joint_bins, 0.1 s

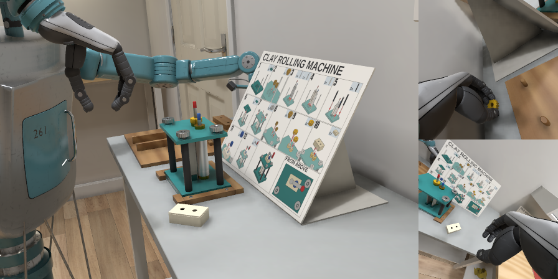R joints 96 71 -38 126 91 -98 37, 444 -299 262, 0 0 -100, 97 25 0, 28, tips 15 25 124, 24 68 125, 6 68 125. L joints 80 43 -56 59 87 -64 -35, 678 327 15, 0 0 -100, -75 66 0, 17, tips 15 -29 125, 24 -61 126, 6 -62 125. Torso joints 181. Base. Camera 730 -923 393, -19 94 -29, 98 17 -8

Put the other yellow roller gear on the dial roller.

128 128 128 128 128 128 128 74 128 128 128 128 128 128 128 128 128 129 128 128 129 128 127 129 4 128 128 128 128 128 128 128 129 128 128 128 128 128
